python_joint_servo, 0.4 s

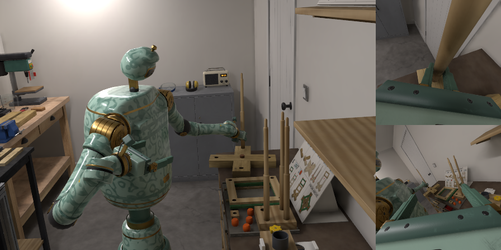R joints -13 48 58 119 -71 103 -63, 285 -361 488, 36 93 -7, 90 -37 -23, 110. L joints -3 47 26 60 10 -49 -107, 297 837 106, 21 80 -56, 96 -26 -2, 23. Torso joints 414. Base. Camera 777 -1365 911, -34 89 -30, 94 33 -7
right.servo_j([-0.222, 0.840, 1.014, 2.083, -1.239, 1.797, -1.092])
right.gripper.move(0.110)
left.servo_j([-0.044, 0.812, 0.454, 1.053, 0.181, -0.852, -1.868])
left.gripper.move(0.023)
torso.move(0.414)
base.move(0.000, 0.000, 0.000)

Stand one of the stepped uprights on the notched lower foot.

left.servo_j([-0.032, 0.809, 0.442, 1.027, 0.163, -0.829, -1.863])
left.gripper.move(0.000)
